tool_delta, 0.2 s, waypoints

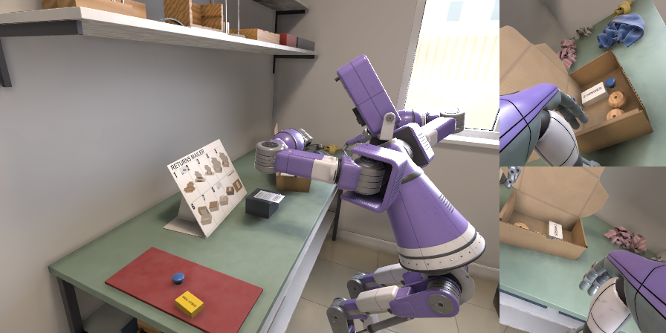R 550 459 1436, -1 100 -1, -80 0 60, 59, tips 15 10 124, 21 84 125, 4 84 125, -12 84 122. L 225 481 1288, -3 100 7, 10 7 -99, 56, tips 15 -11 125, 24 -82 126, 6 -82 126, -10 -40 66. Base. Camera 1410, 1 34 94, 100 -2 0

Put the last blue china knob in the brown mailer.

R500500500500500500501t500500500m500500500r500500500 L487553496498500494501t500500500i500500500m500500500r499500500 B500500500
